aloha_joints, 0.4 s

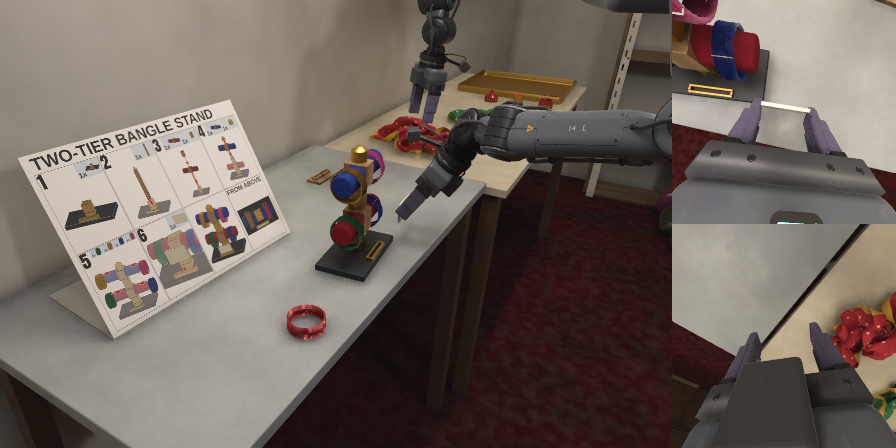R joints 92 40 -125 116 -55 -19 131, 401 -199 157, 13 2 -99, 50 -87 5, 70. L joints -8 43 -37 115 -11 -52 -129, 395 195 74, 53 -14 -83, -26 -97 0, 59. Torso joints 577. Base. Camera 358 1152 532, 17 -87 -47, -98 -20 1
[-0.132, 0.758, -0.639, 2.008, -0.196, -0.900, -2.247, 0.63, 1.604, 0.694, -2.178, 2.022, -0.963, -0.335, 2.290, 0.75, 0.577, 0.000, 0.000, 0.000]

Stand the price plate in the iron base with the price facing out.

[-0.171, 0.908, -0.520, 1.939, -0.316, -0.713, -2.115, 0.55, 1.604, 0.693, -2.178, 2.021, -0.964, -0.336, 2.291, 0.75, 0.577, 0.000, 0.000, 0.000]
